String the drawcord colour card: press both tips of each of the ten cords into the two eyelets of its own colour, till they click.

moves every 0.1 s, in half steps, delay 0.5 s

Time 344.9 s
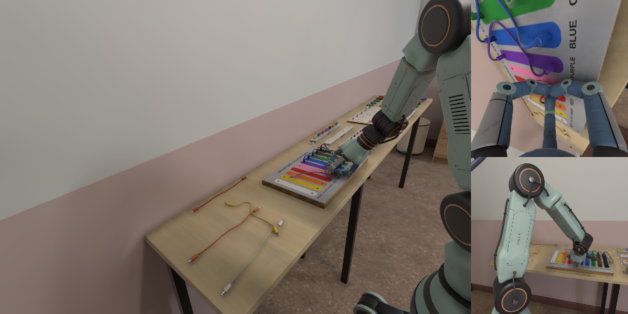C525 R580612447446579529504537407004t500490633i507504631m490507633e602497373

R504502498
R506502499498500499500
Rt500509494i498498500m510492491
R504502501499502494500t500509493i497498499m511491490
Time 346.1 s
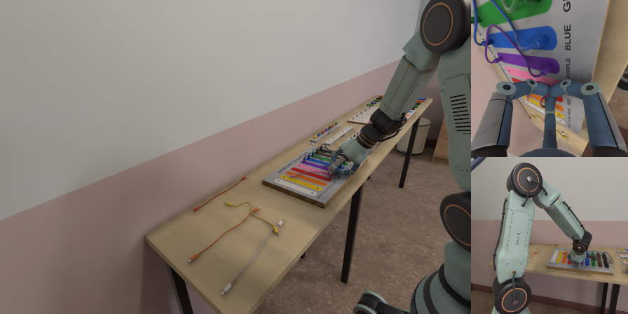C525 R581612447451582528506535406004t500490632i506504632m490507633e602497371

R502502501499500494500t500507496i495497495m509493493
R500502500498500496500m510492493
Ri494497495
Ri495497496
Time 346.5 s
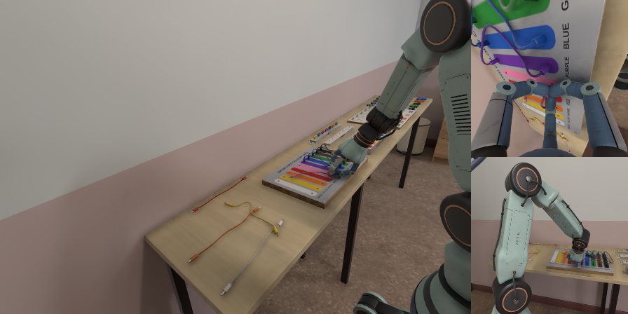C525 R581613447455585526507532406004t500490632i506504632m490508633e601497370

hold
hold
Ri496498497m509493493
Rt500501497i502501499m504496495
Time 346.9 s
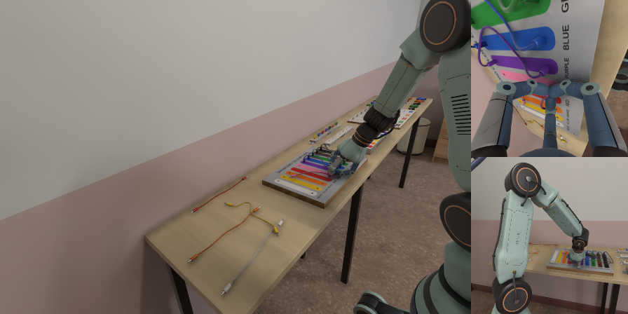C525 R581613447458587525508531405003t500490633i505503630m490508633e601497370

Rt500494499i508504501m497500498
Rt500492501i511506503m494501500
Rt500492501
hold
Rt500499500i505503502
Ri505503502
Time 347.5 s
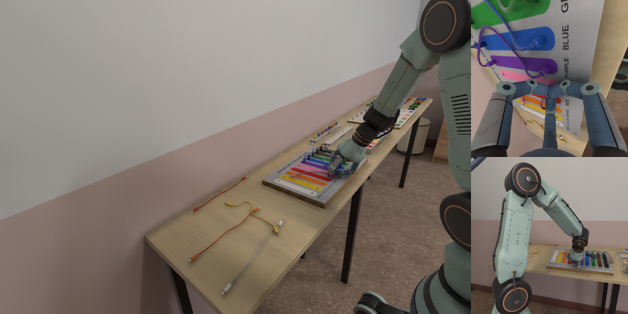C525 R581613447458587525508531405004t500490632i506504630m490508633e601497370

R498502499498494492500i506503502
R494498501489484476500i506504503
R492494504485474464500
R494494506484470458500i501501501
R494492506485472457500i498499499
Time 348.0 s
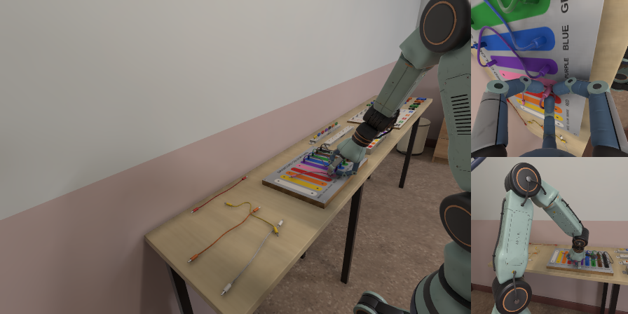C525 R581613447458587525508531405019t500481633i513507631m484509633e601497370

R494492506485472457500
R495494504487478465500
R499498502493488481500
Ri499499500
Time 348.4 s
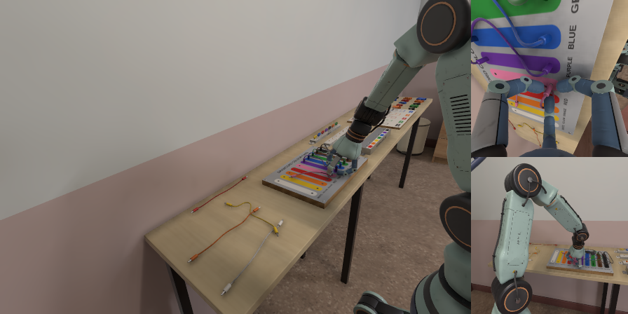C525 R581613447470594515522522405022t500482633i518511634m484509633e600497371

hold
hold
R501500498t500505500i495497500m505498500
R501500496
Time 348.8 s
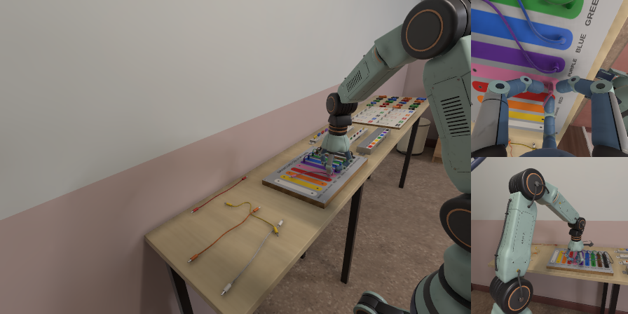C525 R580612447498600501544502410021t500482633i517510633m484509633e596500376

Rt500505500i495497500m505497500
Rt500505500i495497500m505497500
Rt500504500i495497500m505497500
Rt500505500i495497500m505497500
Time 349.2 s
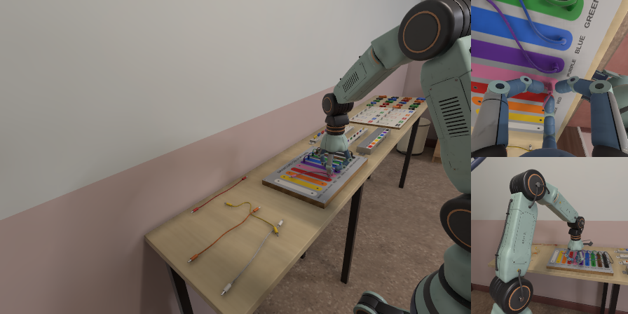C525 R580612447500600500546500411021t500482633i516509633m484509633e596500376

R502504501t500503497i495497496m505497496
R502508501t500510491i486492486m514492486
R500510500t500518485i477487476m523487476
R500510500t500520485i475486475m525486475
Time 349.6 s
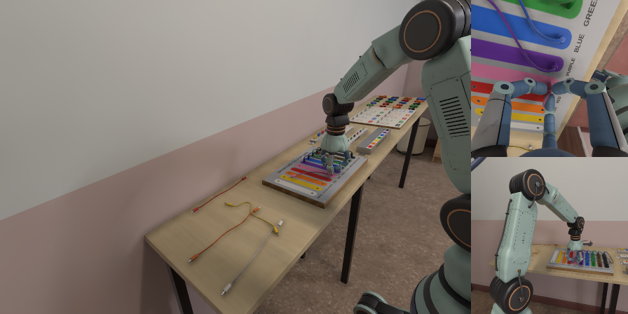C525 R580612446500600500546500411008t500488633i510506633m490506633e596500376

R500512500
R501514498
R501516498
R501516498i475485474m525485474
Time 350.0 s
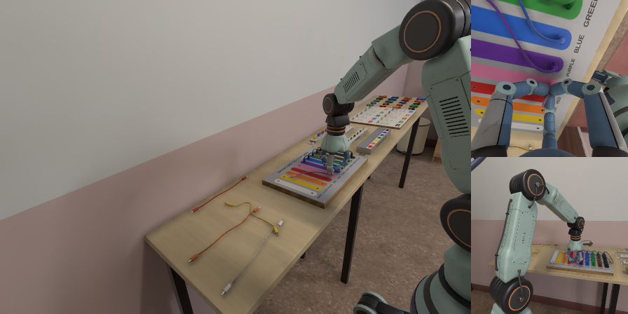C525 R581612447500600501546500411003t500490632i508505632m491505632e596500376

R501516498
R501518498
hold
hold
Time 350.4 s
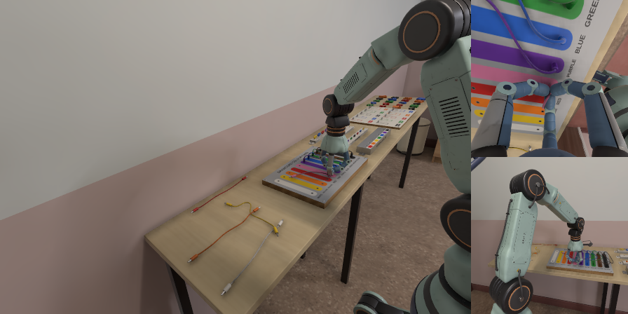C525 R581613447500600501546501411003t500491632i508505633m491506633e596500377

R501510498t500516487i478486478m523486478
R501502498t500506494i489493489m511493489
R501500498t500493499i504502498m497501498
R502498501t500489501i510505500m491505500
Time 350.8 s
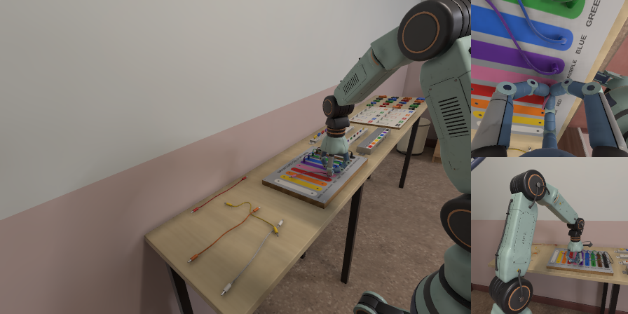C525 R580613447500600501546501411003t500491632i508505633m491506633e596500377

R502492501t500488502i511507501m489506501
R500488500t500493501i508505502
R498478499t500498500i503502501m497502501
R496466502499496502500
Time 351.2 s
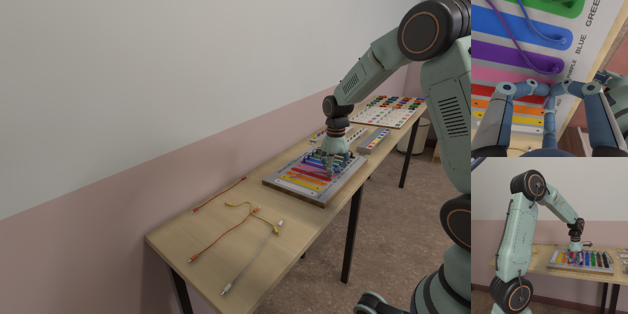C525 R581613446500600500546500411004t500489631i508505631m491505632e596500377

R489458502498474503500t500501500m501500500
R482458502497448508500
R476468503498426513500
R475478505499412516500
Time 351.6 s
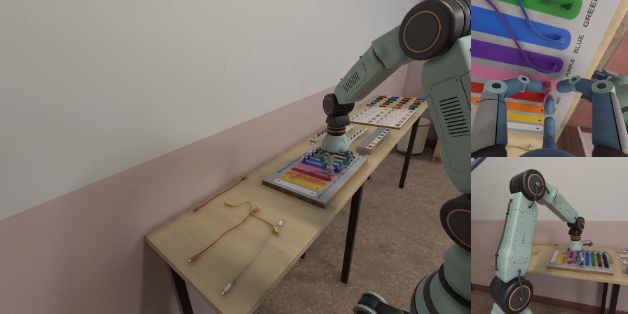C525 R581611446500600500546500411026t500478633i518511633m481510633e596500376

R475486505501406517500
R475492505503406517500
R475498505507406519500
R476500503507406522500
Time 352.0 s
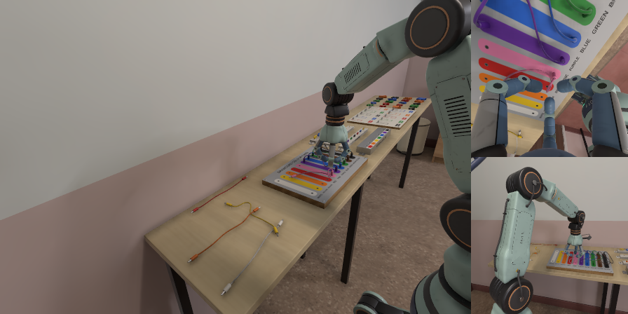C525 R577602447495600498574503433026t500479633i518511633m482511633e597499373

R478500505512408522500
R478500505513410523500
R476500503516410523500
R475500505518408524500
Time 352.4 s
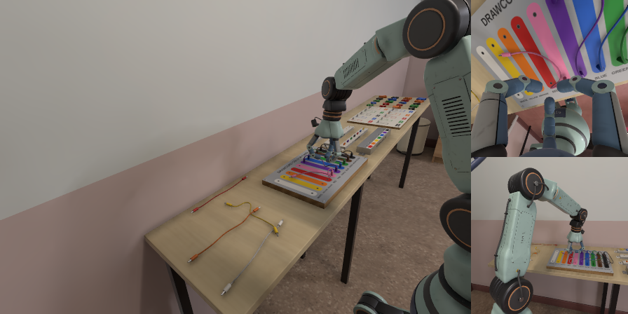C525 R572600448487599494598513488026t500479633i518511633m482511633e597499374

R478500505520408525500
R478502505523410527500
R476502503525412528500
R476502503527412528500
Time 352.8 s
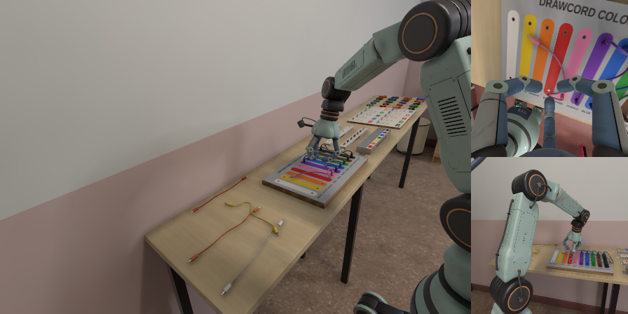C525 R566600448476597490580525554026t500479633i518511633m482511633e596501378

R475502505529414529500
R473506504531416530500
R471510505534416532500
R471512505534420532500
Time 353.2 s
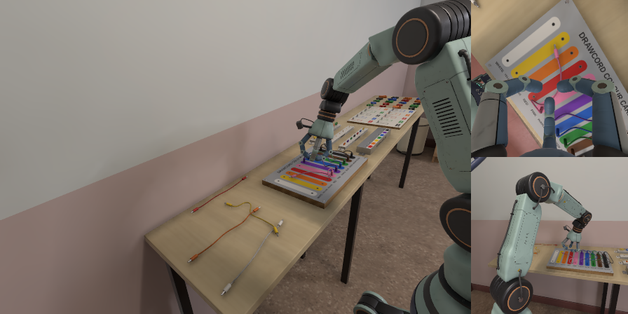C525 R560600449465593486513520597026t500479633i518511633m482511633e596503382

R478518505527438525500
R486522503519460515500
R493514500512480508500
hold
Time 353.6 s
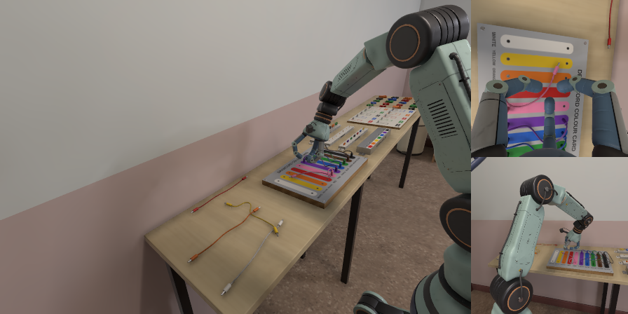C525 R555600450457589482457498590026t500479633i518511633m482511633e595504385

hold
hold
R491512496i499499500
R479526491497500501500t500505497i493496495m507496495
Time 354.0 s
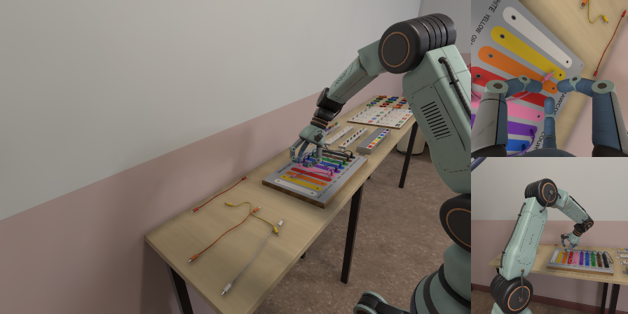C525 R550604451452585479427474564026t500479633i518511633m482511633e594507389

R475536491t500503500i497498500m503498500
R475540491t500507496i491495494m509494494
R486534493t500498501i501501501m499501501
R495524497t500499502i502501502m498501502
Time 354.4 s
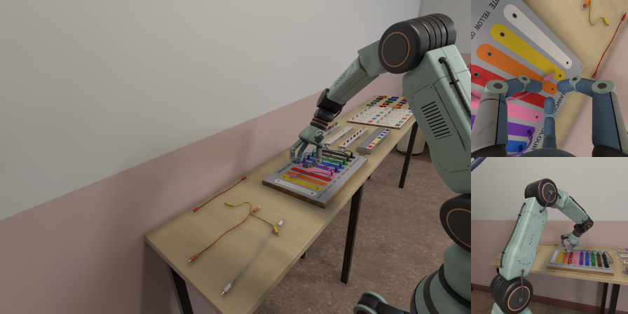C525 R550605451451585480427473563026t500479633i518511633m482511633e594507389

R500512500
R500504500t500500501m498501502
hold
hold
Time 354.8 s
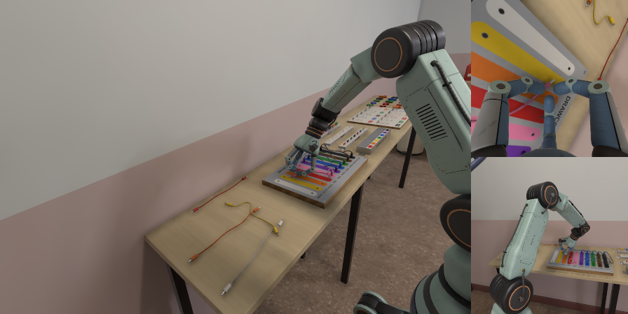C525 R545612449451585478427474563012t500485630i512507629m489506629e592510392

Rt500505500i496498500m503498501
R499502502
Rt500505500i496497500m504497500
Rt500505500i496497500m504497500
Rt500504500i496497500m504497500
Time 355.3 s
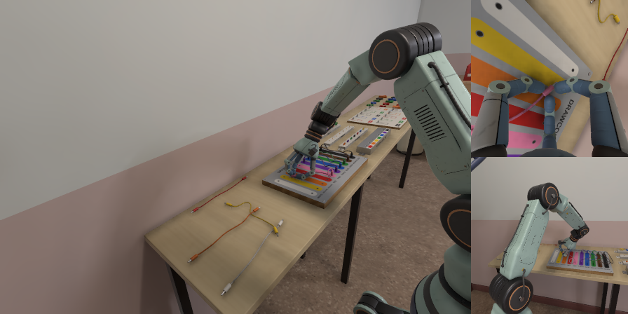C525 R545615449451585479427474563018t500483633i515509632m486508632e591511393

Rt500499499i495498500m500499499
Ri495498500
Rt500504498i499499499m504497497
Rt500507498i497498497m507496496
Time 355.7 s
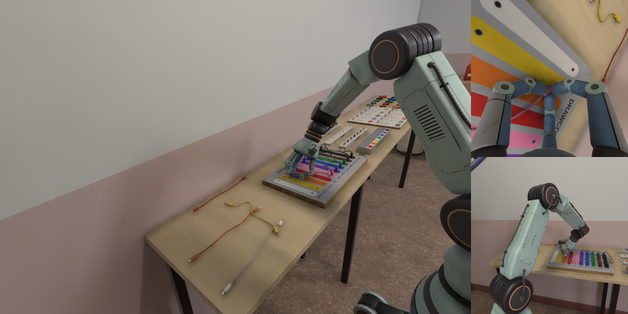C525 R545615449451585479427474563009t500488633i511506633m489507633e591511393

hold
Rt500505497i498499499m505495496
Ri499500500m504494496
Rm504493496
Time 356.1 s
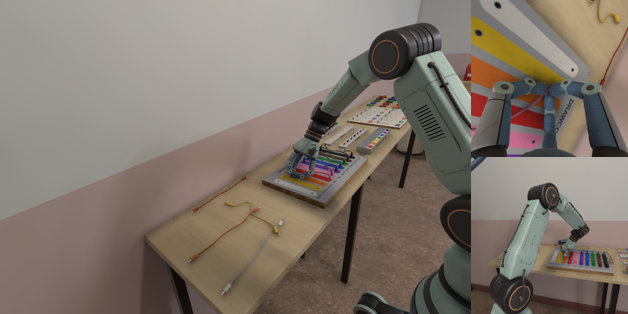C525 R545615449451585479427474563006t500488633i507504633m489507633e591511393

hold
R500490500t500506495i498499500m506492494
R500474500
R504452508500502493500t500507495m507492494
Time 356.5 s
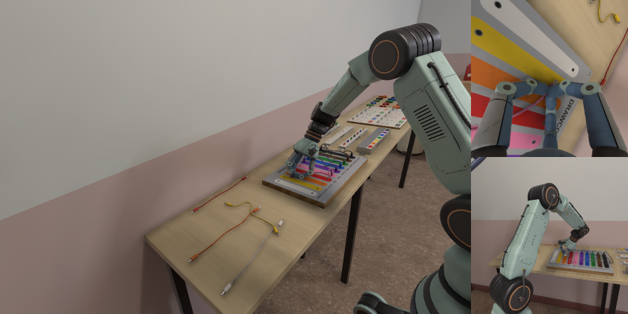C525 R545615449451585479427474563003t500490634i506503630m491508634e591511393

R507436522499504483500i498500500
R513428545499508473500i499500500m507492493
R521432569500512464500t500508494i498500500m508492493
R526438587504514454500t500508493i497499499m509491491
